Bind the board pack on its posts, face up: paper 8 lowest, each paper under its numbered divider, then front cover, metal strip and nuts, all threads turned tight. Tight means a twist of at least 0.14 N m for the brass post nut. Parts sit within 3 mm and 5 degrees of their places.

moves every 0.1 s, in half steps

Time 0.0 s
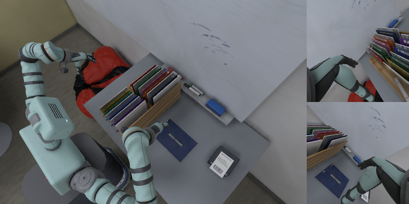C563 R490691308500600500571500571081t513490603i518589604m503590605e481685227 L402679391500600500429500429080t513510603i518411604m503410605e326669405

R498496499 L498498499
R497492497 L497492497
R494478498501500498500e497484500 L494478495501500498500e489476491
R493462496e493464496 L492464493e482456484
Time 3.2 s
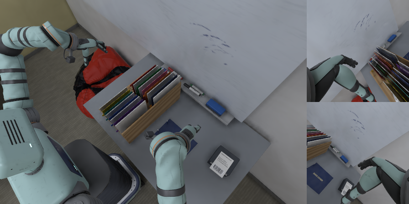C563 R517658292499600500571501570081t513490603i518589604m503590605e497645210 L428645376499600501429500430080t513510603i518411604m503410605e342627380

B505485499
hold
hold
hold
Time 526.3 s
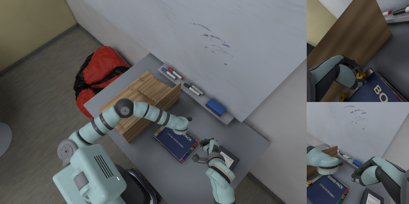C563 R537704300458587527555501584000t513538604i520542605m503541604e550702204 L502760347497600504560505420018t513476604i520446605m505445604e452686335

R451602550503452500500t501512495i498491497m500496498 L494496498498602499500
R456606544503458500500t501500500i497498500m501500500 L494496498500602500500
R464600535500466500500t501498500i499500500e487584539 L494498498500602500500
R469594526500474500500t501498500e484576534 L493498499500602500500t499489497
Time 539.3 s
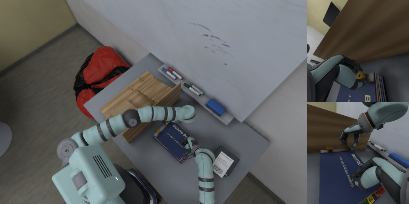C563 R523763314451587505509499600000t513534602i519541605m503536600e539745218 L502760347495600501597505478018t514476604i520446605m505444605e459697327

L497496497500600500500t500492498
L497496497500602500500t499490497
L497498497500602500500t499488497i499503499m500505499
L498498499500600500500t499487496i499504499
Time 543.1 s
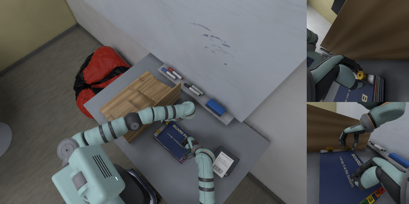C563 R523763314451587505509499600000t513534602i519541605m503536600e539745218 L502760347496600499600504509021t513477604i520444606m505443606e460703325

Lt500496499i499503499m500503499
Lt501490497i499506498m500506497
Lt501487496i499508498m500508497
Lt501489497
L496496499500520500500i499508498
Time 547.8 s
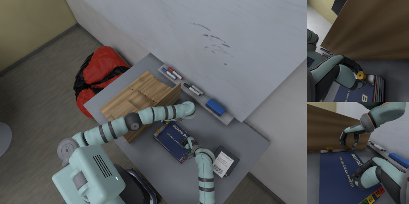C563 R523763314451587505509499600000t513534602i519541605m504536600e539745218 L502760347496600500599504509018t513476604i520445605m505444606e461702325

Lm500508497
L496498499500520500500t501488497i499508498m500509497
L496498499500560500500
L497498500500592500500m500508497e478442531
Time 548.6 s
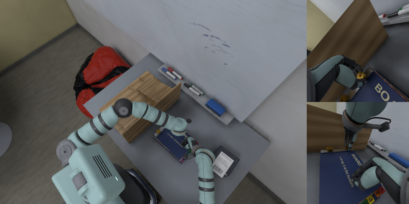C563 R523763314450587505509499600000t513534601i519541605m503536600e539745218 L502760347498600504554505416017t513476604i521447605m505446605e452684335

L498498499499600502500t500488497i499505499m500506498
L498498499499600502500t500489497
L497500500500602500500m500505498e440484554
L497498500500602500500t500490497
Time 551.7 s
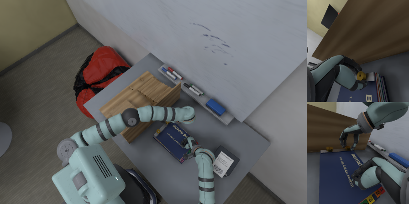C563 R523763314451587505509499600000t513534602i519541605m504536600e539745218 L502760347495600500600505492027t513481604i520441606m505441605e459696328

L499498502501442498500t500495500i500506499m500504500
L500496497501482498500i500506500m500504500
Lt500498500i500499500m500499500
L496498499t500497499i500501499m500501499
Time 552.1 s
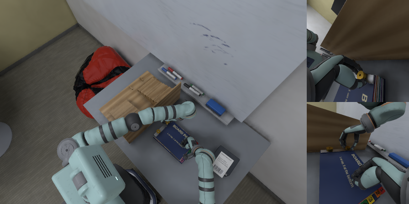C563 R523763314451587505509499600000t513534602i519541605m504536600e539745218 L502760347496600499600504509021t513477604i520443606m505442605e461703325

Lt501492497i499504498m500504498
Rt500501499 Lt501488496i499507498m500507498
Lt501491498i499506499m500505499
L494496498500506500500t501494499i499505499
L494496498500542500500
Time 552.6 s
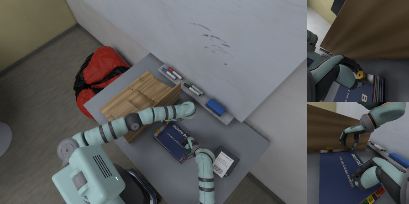C563 R523763314451587505509499600000t513534602i519541605m504536600e539745218 L502760347496600500600504507018t513475604i520444605m505443605e460702325

L496498499500582500500t501493498i499504499
L497498497500600500500t500491498e475440531
L498498499500602500500t500490497
L498498499500602500500t500488496i500504499m500504498
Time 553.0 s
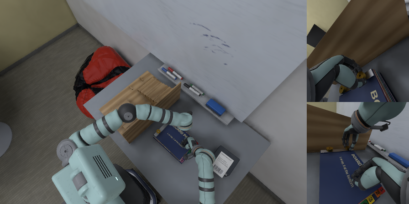C563 R523763314451587505509499600000t513534601i519541605m504536600e539745218 L502760347497600503581504441018t514476604i520445605m505444605e455688332

L497498500500600500500t500487496
L497498500500600500500
L497498500500602500500
L497498500500602500500e445476548
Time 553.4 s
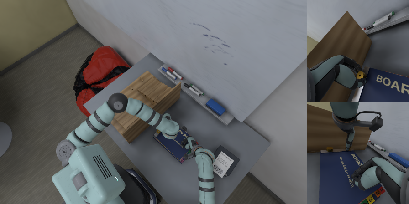C563 R523763314450587505509499600000t513534601i519541605m504536600e539745218 L502760347500600504515504401018t514475604i520445605m505444604e445678340

L499498502499600502500
L497498503499600502500
L497498503500594500500t499491498m500504499
L499498502500558500500t500497500i500501500m500501500
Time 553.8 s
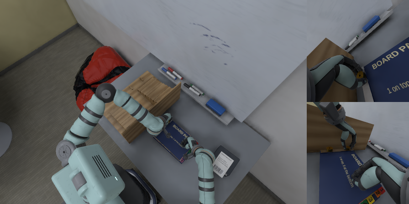C563 R523763314451587505509499600000t513534601i519541605m504536600e539745218 L502760346502600503443504418018t514475604i520445605m505444605e431675351

L500498503500520500500t500501500i500499500m500499500
Lt500501500i500499500
Lt500501500i500498500m500498500
Rt499502500
L500498500m500499500
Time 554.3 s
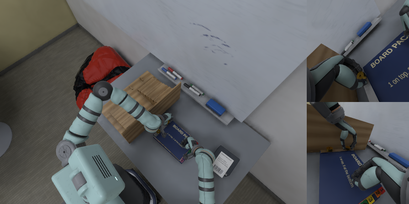C563 R523763314451587505509499600000t513534602i519541605m504536600e539745218 L502760347503600503436504423023t514478605i520443605m505442605e429675352

Lt500500499
Lm500501500
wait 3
L500498500500492500500
L500498500500456500500
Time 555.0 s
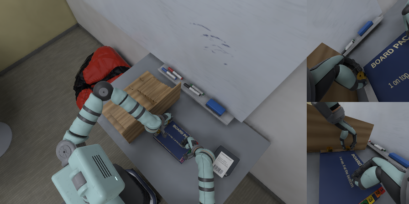C563 R523763314451587505509499600000t513534602i519541605m504536600e539745218 L502760347503600503438504421023t514478604i520443605m505443605e429675352

L501498498500418500500
L503498497502402501500t500499500
L501498498502398501500
L501498498500396500500
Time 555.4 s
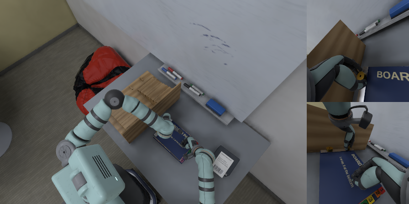C563 R523763314451587505509499600000t513534602i519541605m504536600e539745218 L502760347500600504502504400024t514479604i520442605m505443605e443677342

L501498498500396500500t500498500
L500500500502398501500
L500498500502400501500
L500498500500400500500
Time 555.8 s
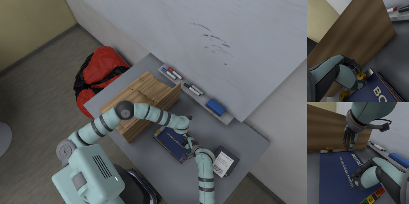C563 R523763314451587505509499600000t513534602i519541605m504536600e539745218 L502760347496600502579504439023t513478604i520442605m505443605e454686333

L499498502500400500500
Rt500501499 L499500502502400501500
L499498502502406501500t499501500i500502500m500502500
L498496499501442498500t500499500i499500500m501500500
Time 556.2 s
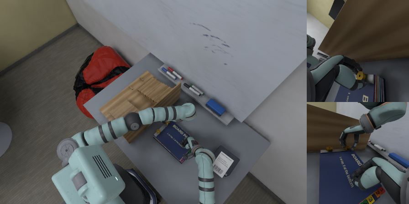C563 R523763314451587505509499600000t513534602i519541605m504535600e539745218 L502760347495600500600505505023t513478604i520443605m505443605e461701325

Lt500495499i499502499m500502499
Rm498508506 Lt501489498i499505499m500505498
Lt501488497i499506499m499507498
Li499506499
L496498499500506500500t500489497i499507498m500507498
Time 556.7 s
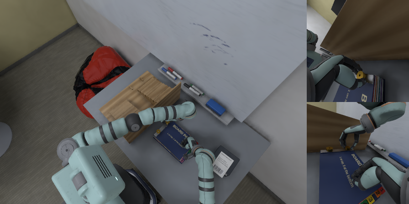C563 R523763314451587505509499600000t513534602i519541605m504536600e539745218 L502760347496600500600504508018t514475604i520444605m505443605e461703324

L496498499500542500500t500494499i500505499m500505499
L494498498500582500500i500504499e480436535
L497498497500600500500t500492498
L498498499500602500500t499489497
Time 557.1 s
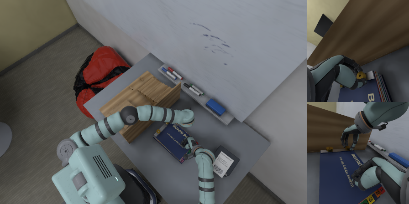C563 R523763314450587505509499600000t513534602i519541605m504536600e539745218 L502760347496600502591505458018t514476604i520446605m505445605e457691330

L498498499500602500500t499487496i499504499m500504498
L498498499500602500500t499487496m500505498
L497498500500600500500
L497498500499600502500
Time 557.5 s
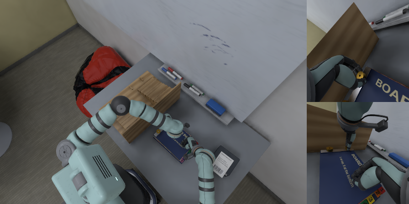C563 R523763314450587505509499600000t513534602i519541605m504536600e539745218 L502760347499600505535505406018t514476604i520445605m505445605e448680337

L497498500499602502500e444476549
Rt499502500m498507506 L497498503500602500500
L497498503500600500500
L497498503500594500500t499491497i500504499m500504498
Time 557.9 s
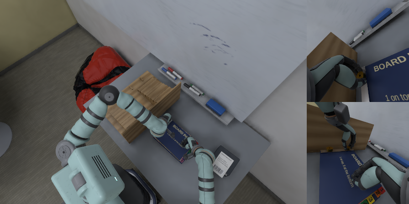C563 R523763314451587505509499600000t513534602i519541605m504536600e539745218 L502760346502600504458504409018t514475604i520445605m505445605e435675348

L497498503500558500500t500497500i500501500m500501500
Lt500501500i500499500m500499500
L502498501500502500500t500502500i500499500m500499500
Lt500502500i500498500m500498500
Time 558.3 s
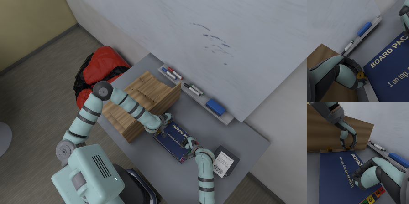C563 R523763314451587505509499600000t513534602i519541605m504536600e539745218 L502760346503600503436504423021t514477604i520444605m505443605e429675352

Lm500498500
hold
hold
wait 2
L500498500500456500500
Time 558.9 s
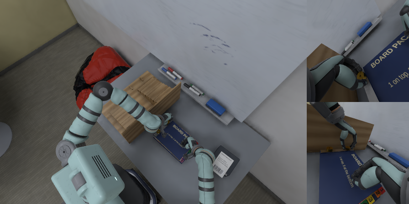C563 R523763314451587505509500600000t513534602i519541605m504535600e539745218 L502760347503600503440504420024t514479604i520442605m505441605e429675352

L502498501500414500500
Rt500501499 L503498497502400501500
L501498498502398501500
L501498498500396500500t500499499
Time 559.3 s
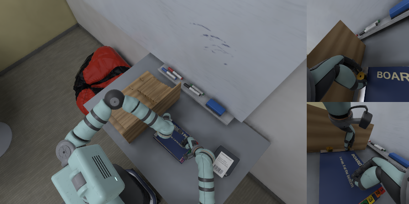C563 R523763314451587505509499600000t513534602i519541605m504536600e539745218 L502760347500600504512504401025t514480605i520442605m505441605e443677342

L501500498500396500500
L501500498502398501500t500498499
L500498500502400501500
L497498500500400500500t500499500
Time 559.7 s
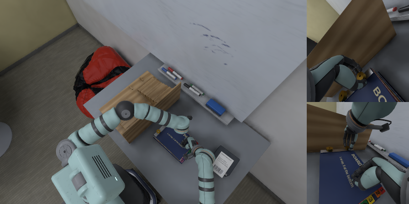C563 R523763314451587505509499600000t513534602i519541605m504536600e539745218 L502760347496600503579504439024t514479604i520442605m505441605e454686333

L498498499500400500500t500500501
L499498502500400500500
L499498502500406500500t499502500i500502500m501502500
L500498500501444498500t499502500i500505500m501505500
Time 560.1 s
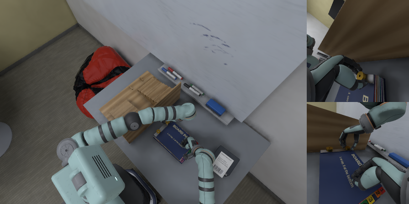C563 R523763314451587505509499600000t513534602i519541605m504535600e539745218 L502760347496600499600505505024t513480604i520443605m505442605e460701325

L498496499501482498500i500504500e504522495
Lt500497500i499501500m500501500
L496498499t500492499i499502499m499502498
Lt501488497i499505498m499505497
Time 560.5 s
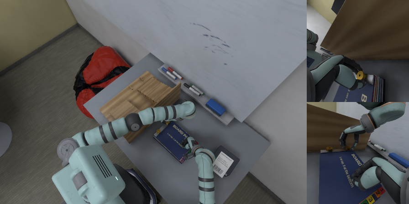C563 R523763314451587505509499600000t513534602i519541605m504535600e539745218 L502760347496600499599504509022t513478604i520444606m505443606e461703325

Lt501487497i499506498m500506498
Lt501490497i499506498m500506498
L496496499500508500500t500489497i499507498m500507498
L496496499500544500500
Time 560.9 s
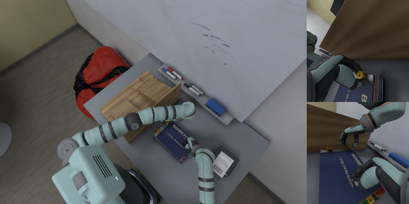C563 R523763314451587505509499600000t513534602i519541605m504535600e539745218 L502760347496600500600504502018t513475604i520445605m505444605e461702325

L494498498500582500500
Rt499502500 L497498497500598500500i499505499
L497498497500602500500
L497498497500602500500e466452536
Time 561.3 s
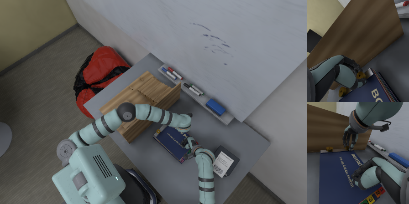C563 R523763314450587505509499600000t513534602i519541605m504536600e539745218 L502760347497600503574504433018t514476604i520446605m505445605e455687331

L497498500500600500500
L497498500500602500500
L497498500500602500500
L497498500500602500500
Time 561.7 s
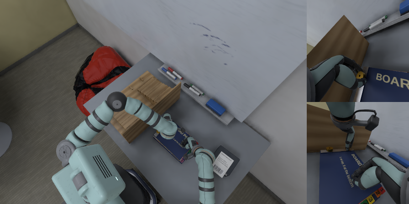C563 R523763314450587505509499600000t513534602i519541605m504536600e539745218 L502760347500600504506504400018t514476604i520446605m505445605e446678340

L496498502500600500500
L497498503499602502500
L497498503500594500500t498491498i500504499m500504499
L497498503500558500500t499497500i500501500m500501500
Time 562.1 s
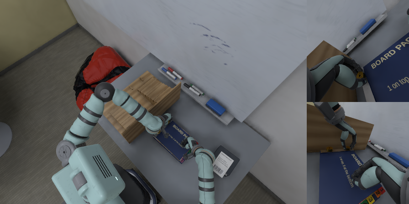C563 R523763314451587505509499600000t513534602i519541605m504535600e539745218 L502760346503600503440504420018t514476604i520446605m505444605e432674350

Lt500501500i500499500m500499500
Lt500501500i499499500
Lt500502500i500498500m500498500
Li500498500
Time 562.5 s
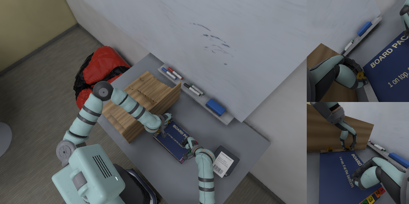C563 R523763314451587505509499600000t513534602i519541605m504535600e539745218 L502760347503600503437504423022t515478605i520443605m505443605e430674352

hold
Lt500501500
Rt500501499m498508506 Lt500501500
Lt500501499
Lt500500499
hold
L500498500500494500500
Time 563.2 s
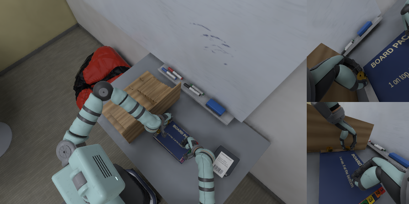C563 R523763314451587505509499600000t513534602i519541605m504535600e539745218 L502760347503600503437504422025t515479604i520442605m505442605e430674352

L501498498500458500500
L501498498502418501500
L503498497502402501500
L503498497502398501500
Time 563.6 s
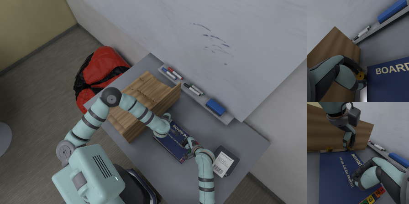C563 R523763314451587505509499600000t513534602i519541605m504536600e539745218 L502760347500600504493504400025t514480604i520442605m505442605e440675344

L501498498502398501500
L500500500501398498500
L498500499501398498500
L498498499500400500500
